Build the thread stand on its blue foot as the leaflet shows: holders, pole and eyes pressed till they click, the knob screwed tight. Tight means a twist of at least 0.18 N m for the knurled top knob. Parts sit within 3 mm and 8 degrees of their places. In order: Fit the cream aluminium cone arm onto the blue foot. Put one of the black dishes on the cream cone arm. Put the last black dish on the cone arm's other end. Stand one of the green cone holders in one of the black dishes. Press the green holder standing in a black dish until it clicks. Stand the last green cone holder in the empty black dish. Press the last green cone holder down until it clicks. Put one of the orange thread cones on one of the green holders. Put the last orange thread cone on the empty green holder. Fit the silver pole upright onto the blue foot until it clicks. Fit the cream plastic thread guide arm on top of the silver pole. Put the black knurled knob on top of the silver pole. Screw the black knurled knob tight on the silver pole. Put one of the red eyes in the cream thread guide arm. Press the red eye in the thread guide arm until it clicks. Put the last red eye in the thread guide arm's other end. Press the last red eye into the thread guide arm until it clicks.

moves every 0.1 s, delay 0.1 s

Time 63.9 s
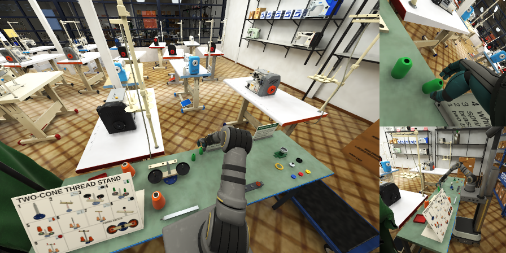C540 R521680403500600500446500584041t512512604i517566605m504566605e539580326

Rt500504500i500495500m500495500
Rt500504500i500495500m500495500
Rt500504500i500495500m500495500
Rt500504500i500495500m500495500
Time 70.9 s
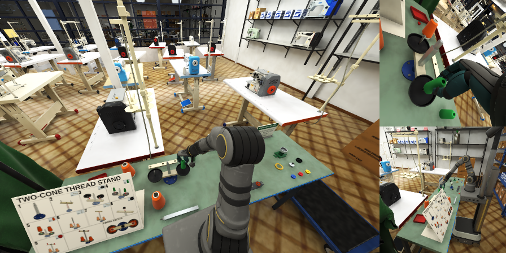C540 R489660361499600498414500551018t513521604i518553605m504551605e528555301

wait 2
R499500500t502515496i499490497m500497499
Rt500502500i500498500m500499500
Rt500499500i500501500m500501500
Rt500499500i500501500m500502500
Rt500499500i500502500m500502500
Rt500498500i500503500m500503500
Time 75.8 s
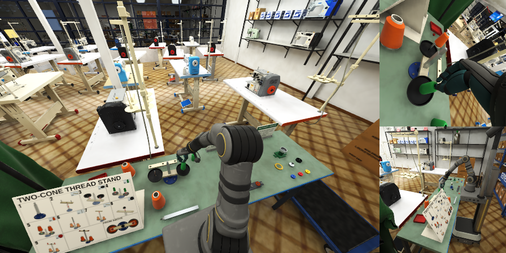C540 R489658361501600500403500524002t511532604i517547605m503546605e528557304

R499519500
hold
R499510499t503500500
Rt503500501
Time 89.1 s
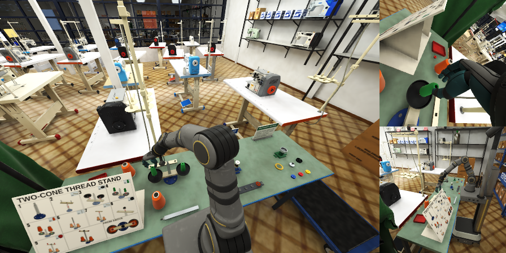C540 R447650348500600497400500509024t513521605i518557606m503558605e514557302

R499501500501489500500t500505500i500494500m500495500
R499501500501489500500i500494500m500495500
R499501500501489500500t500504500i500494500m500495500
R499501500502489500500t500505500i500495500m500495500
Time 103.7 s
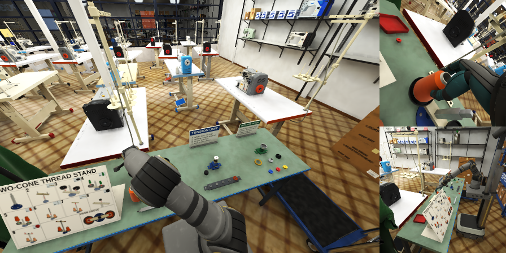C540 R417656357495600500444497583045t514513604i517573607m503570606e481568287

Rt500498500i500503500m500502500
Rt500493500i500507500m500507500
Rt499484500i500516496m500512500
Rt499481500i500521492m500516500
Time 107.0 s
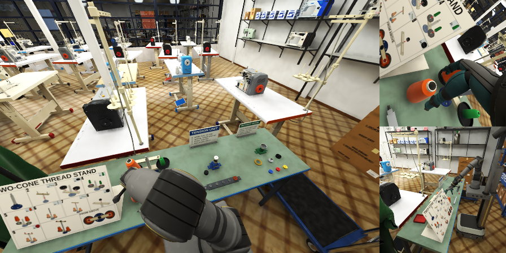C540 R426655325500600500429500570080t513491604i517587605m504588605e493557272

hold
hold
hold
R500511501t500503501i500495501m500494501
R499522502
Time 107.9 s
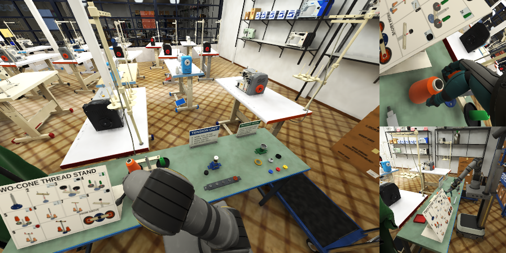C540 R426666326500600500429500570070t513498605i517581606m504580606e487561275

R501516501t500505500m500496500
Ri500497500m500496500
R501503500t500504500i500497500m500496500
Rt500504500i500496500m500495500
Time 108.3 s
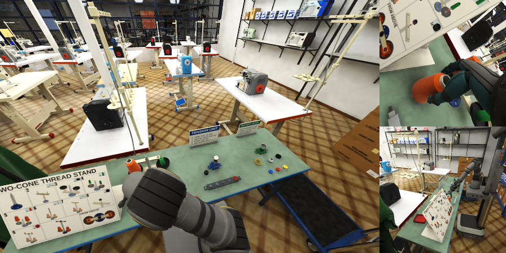C540 R426670326500600500429500570060t513503605i517577606m504576606e485563276

Rt500504500m500495500
Rt500504500i501497500m500495500
Rt500504500i501497500m500495500
Rt500504500i500496500m500495500
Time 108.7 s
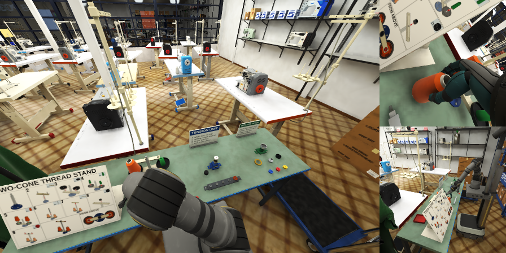C540 R426670326500600500429500570051t513507605i518573606m504570606e485563276

Rt500504500i500496500m500494500
Rt500498500i500496500m499494500
Ri500496500m499499500
Ri500495500m500500499
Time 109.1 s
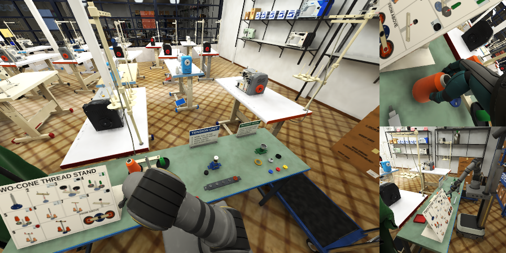C540 R426670326500600500429500570047t513507605i518568606m503565606e485563276

Ri500495500
Ri500495500
Rt500506500m500497500
Rt501514499i500493498m500495499
Rt501522497i499489497m500493498
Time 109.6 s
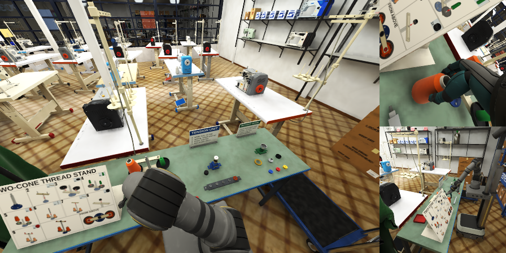C540 R426670326500600500429500570045t513506605i518564606m504565605e485563276

Rm500494499
R501496501t501521497i499486498m500493499
R501487501
R506476503i500486497m500492498
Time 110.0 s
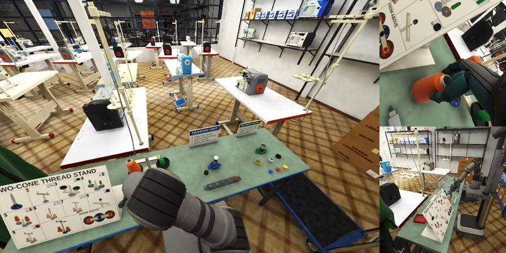C540 R426669326500600500429500571042t512509604i517564606m503563605e485563276

R518465506
R531456511
R542451515
R548449517500499500500
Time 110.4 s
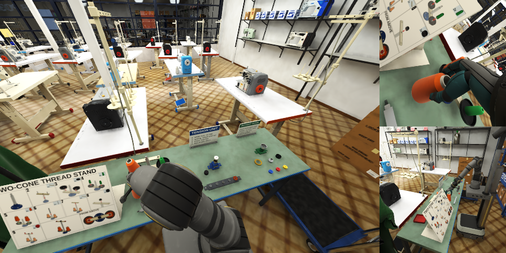C540 R433657328499600500429499570042t512509604i518564605m503563605e497556276

R551449520
R551451525
R549456535
R542465544499500499500
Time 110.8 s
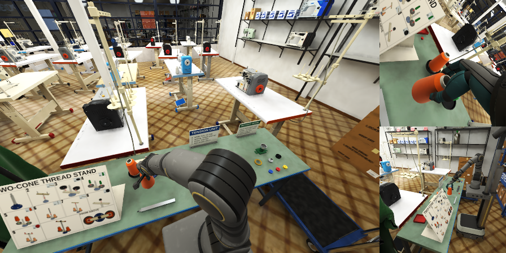C540 R448642336499600500428499570042t512509604i518564605m503563605e517549278

R531475548
R520484549
R511490550500499500500
R505495555e448511508
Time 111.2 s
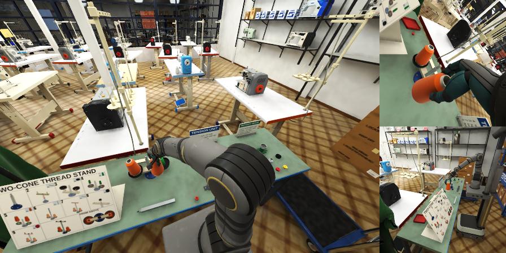C540 R456635350500600499429501570042t512509604i518564605m503563605e516550279

R501501558e445517518
R499504553e453518523
R498505543501499501500e466517523
R499503527
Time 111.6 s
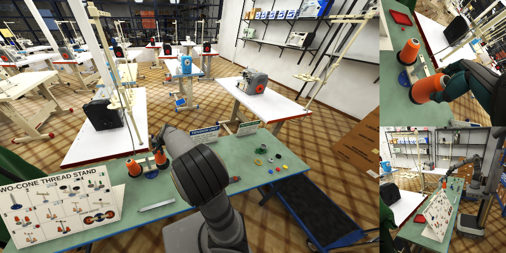C540 R456636366500600499428501569042t512509604i518564605m503563605e501555284

hold
hold
R501499502500500501500
hold
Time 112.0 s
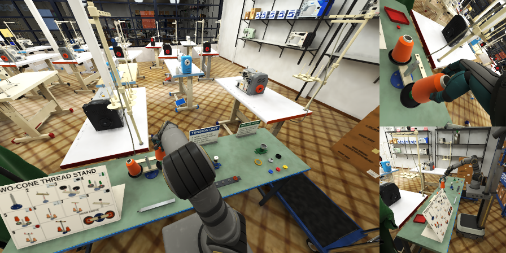C540 R456636370500600500428500569042t512509604i518564605m503563605e499556286

hold
hold
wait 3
R501501500501500499500
R501503499
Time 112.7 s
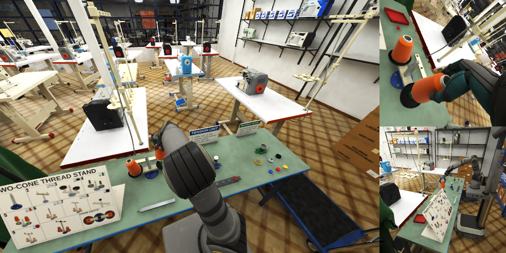C540 R456636370499600500428500569042t512509604i518564605m503563605e499556286

R501506499
R501508499
R501509500
R501510500
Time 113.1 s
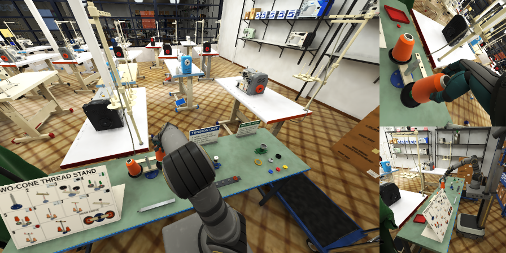C540 R456639369500600501428500569042t512509604i518564605m503563605e499556287

R501513500
R501516501
R501522501
R500527501
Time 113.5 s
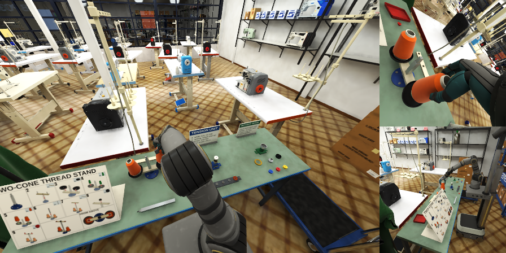C540 R456644369500600501428500569042t512509604i518564605m503563605e498557289

R500529500
R501529500
R501524500
R501518500
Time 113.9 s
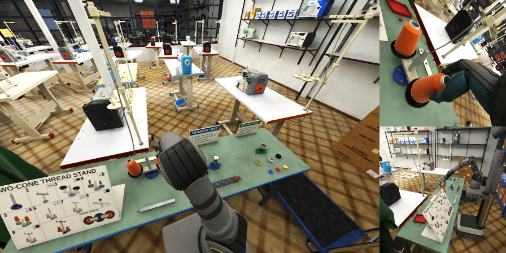C540 R456653369500600501428500569042t512509604i518564605m503563605e496560293

R501510500
R501505500
hold
hold
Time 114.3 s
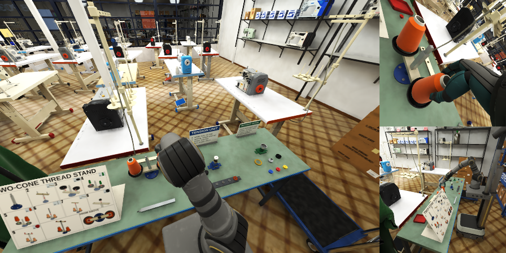C540 R456655369500600501428500569042t512508604i518564605m503563605e495560294

hold
R501500501t501516498i499490498m501495498
Rt500505500i500497500m500498500
Rt500499500i500501500m500501500
Rt500499500i500501500m500501500
Rt500499500i500502500m500502500
Rt500498500i500502500m500502500
Rt500495500i500507500m500507500
Rt500490500i500512500m500513500
Rt500493500i500511500m500512500
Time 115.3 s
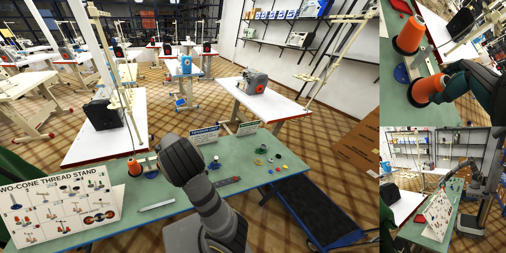C540 R456655369500600501428500569053t512503605i518570605m503569605e495560294

Rt500498500
R500498500
R500491500
R500482500
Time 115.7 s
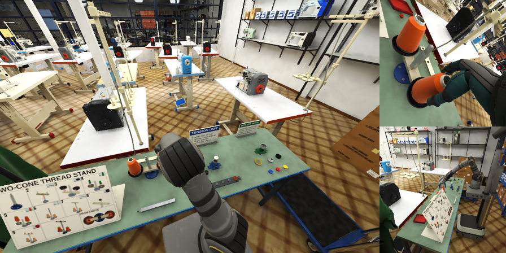C540 R456655369500600501428500569067t512499605i518579605m503578605e495560294

R502470498e507491484
R504461492
R509459478
R515462464
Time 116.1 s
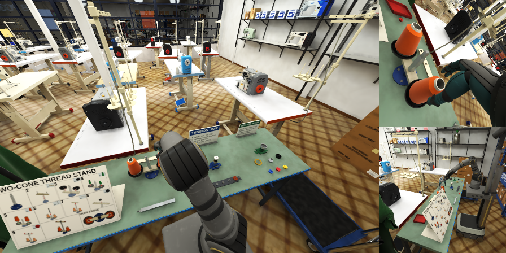C540 R457646368500600501428500569067t512499605i518579605m503579605e499556288

R518470458
R518477458
R515484463
R512488468
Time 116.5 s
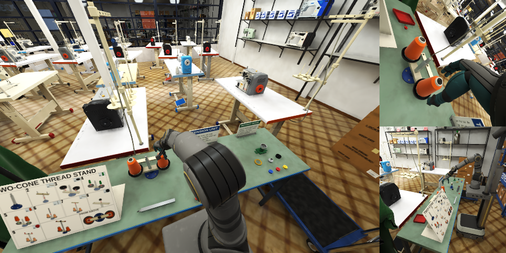C540 R462636356500600501428499569067t512499605i518579605m503579605e518550280

R509491477
R505493487
hold
hold
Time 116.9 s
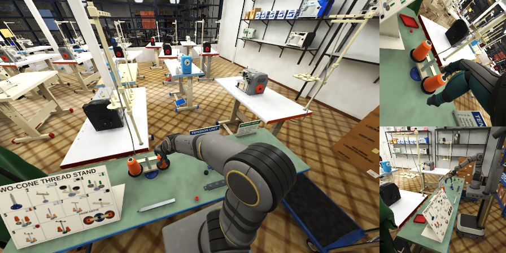C540 R464634349500600501428499569067t512499605i518579605m503579605e529549279

hold
hold
hold
B497503500
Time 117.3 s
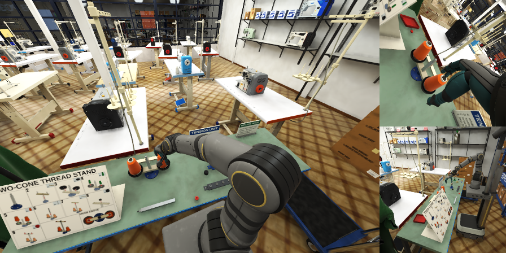C540 R464633348500600501428500569067t512499605i518579605m503579605e530549279

B488511500
B476522500
B467530500
B464533500
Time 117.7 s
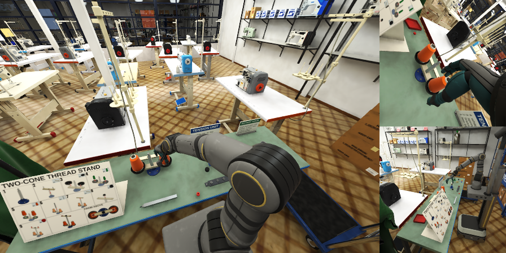C540 R464633348500600500428500569067t512499605i518579605m503579605e529549279

B468530499
B477522499
B489510500
hold
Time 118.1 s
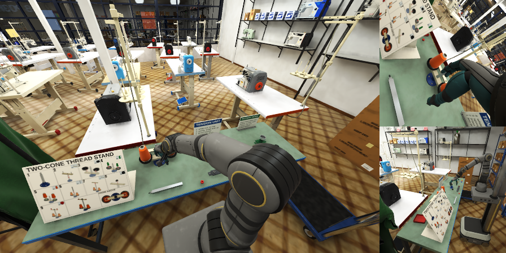C539 R465633349500600501428500569067t512499605i518579605m503579605e530549281

hold
hold
hold
hold
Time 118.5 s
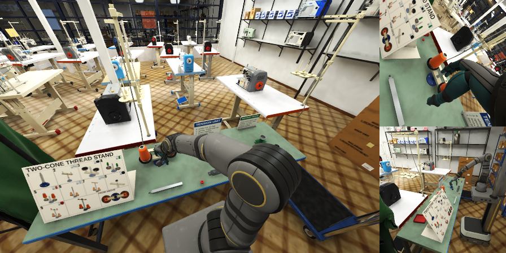C540 R464633348500600501428500569067t512499605i518579605m503579605e530549279

hold
R502503488501504498500t500502500i500498500m500498500
R504508477502507495500t500504500i500495500m500495500
R504521475504511493500
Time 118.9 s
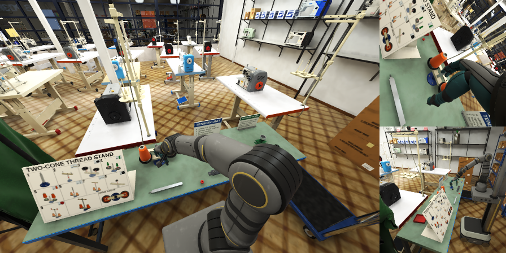C540 R465634345502600501430501571063t512501605i518577605m503577605e531549278

R503534480505513492500t500504500i500495500m500495500
R501546487506516491500t500504500i500496500m500496500
R499551490506517491500t500504500
R498557492506519490500t500501500i500499500m500499500
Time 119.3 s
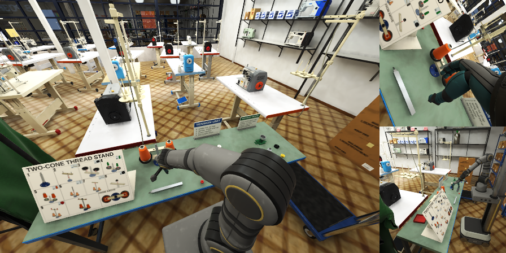C540 R466646340513599506442503581053t512505605i518572605m503572605e522549277

R497562494507519490500t501507500i500495500m500497500
R497564495508519490500t500502500i500499500m500499500
R498563496508519491500t500507500i500496500m500497500
R499554496507516493500t500499500i500502500m500501500
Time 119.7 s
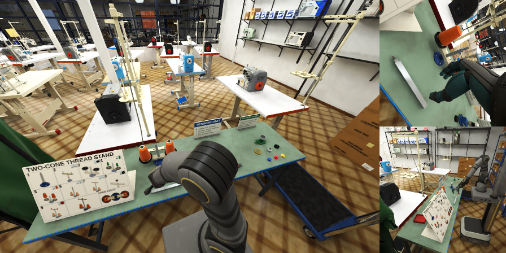C540 R466666338526596508460503592047t513510605i518569605m503570605e502554285

R500544497506513494500
R500529497504509496500
hold
hold
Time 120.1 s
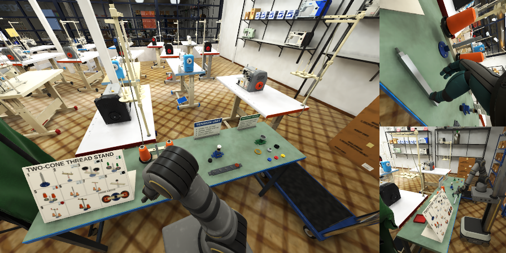C540 R466677337533594510471500596049t513509605i518571605m503571605e490562288

R501502501
hold
hold
hold
hold
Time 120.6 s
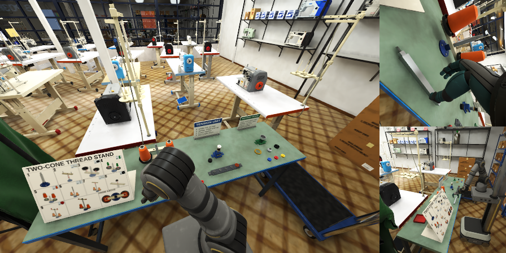C540 R466678337533594510472500596049t513508605i518571605m503571605e489562288

hold
R501508501t500505500i500495500m500495500
R501517502
R501526502i500495500m500495500
R501529501t500504500i500495500m500495500
R501526501t500504500i500495500m500495500
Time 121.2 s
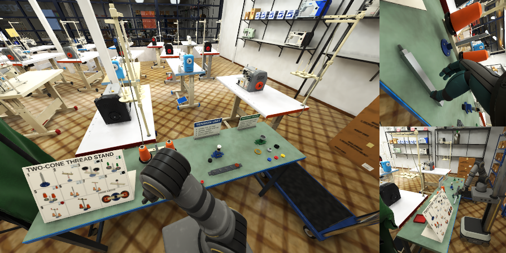C540 R466683338533594510472500596040t513513605i518566605m503566605e484566290

R501521500t500504500i500495500m500495500
R501513500t500504500i500495500m500495500
Rt500505500i500495500m500495500
Rt500505500i500495500m500495500
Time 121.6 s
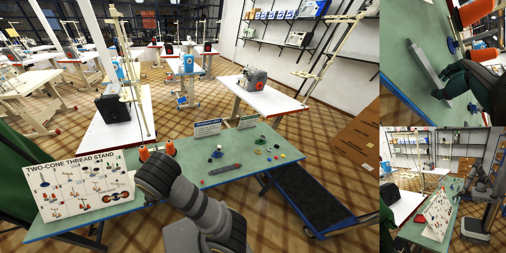C540 R466689337533594510472500596029t513517605i518559605m503559605e481570291

Rt500505500i500494500m500495500
R500500501t500505500i500494500m500495500
Rt500505500i500494500m500495500
Rt500505500i500494500m500495500
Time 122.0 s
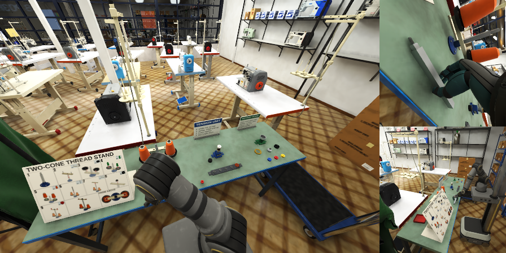C540 R466689337533594510472500596017t513523605i518553606m503553605e480571291

Rt500505500i500494500m500495500
Rt500501500i500498500m500495500
R501500500499500500500t500509497i499494497m500498498
Rt501518494i499489495m501496497
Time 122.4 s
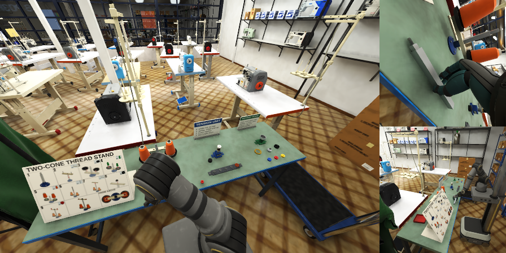C540 R466689338533594510472500596013t513524605i518550606m503550606e480570291

Rt502524490i499485493m501494496
Rt501516494i500490496m500496498
hold
Rt501515495
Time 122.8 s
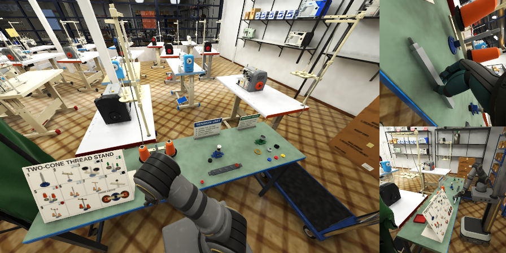C540 R466689337533594509472500596011t513526604i518549605m503550605e481570291

hold
hold
R501490501
R501478501
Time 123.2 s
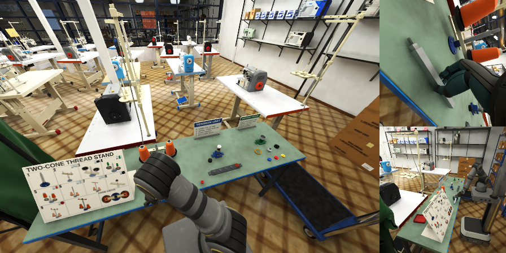C540 R466689337533594509472500596011t513526604i519549605m503550605e481570291

R501461501
R500447500
R501435500t502518494i498488496m501495498
R501429500t502520493i498487495m501494498
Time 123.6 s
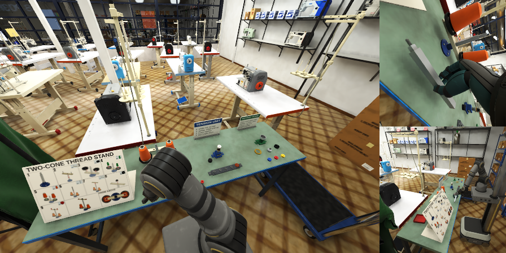C540 R466675338533594509472500596011t513526604i518549605m503550605e491561288

R501428500t502522492i498486494m501493497
R501431500i499485494m500493497
R501441500
R501454500
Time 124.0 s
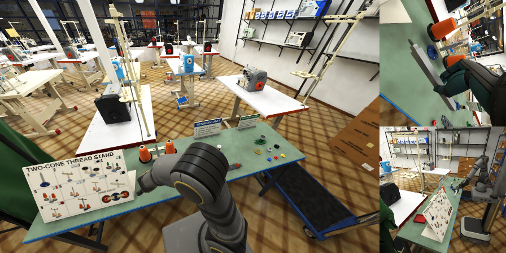C540 R466654337532594509472500596010t513527604i516550605m503550605e508552281

R501470500
hold
hold
hold
